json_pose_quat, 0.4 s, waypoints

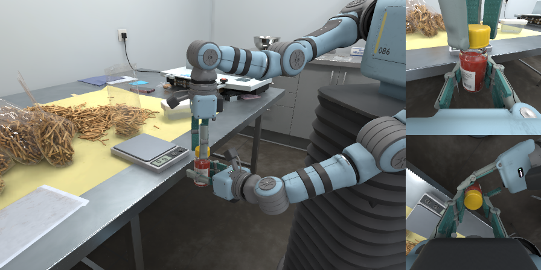R 542 -81 862, 0 0 -100, 5 100 0, 37. L 545 -89 788, 46 -86 -21, -88 -47 0, 41. Camera 687 508 1173, -22 -88 -41, -97 24 2
{"right": {"position": [0.542, -0.081, 0.862], "rotation": [0.002, 0.026, 1.000, 0.001], "gripper": 0.037}, "left": {"position": [0.545, -0.089, 0.788], "rotation": [0.324, 0.668, -0.400, 0.538], "gripper": 0.041}}

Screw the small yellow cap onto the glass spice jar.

{"right": {"position": [0.542, -0.081, 0.859], "gripper": 0.015}, "left": {"position": [0.544, -0.089, 0.789], "rotation": [0.324, 0.667, -0.400, 0.539], "gripper": 0.015}}
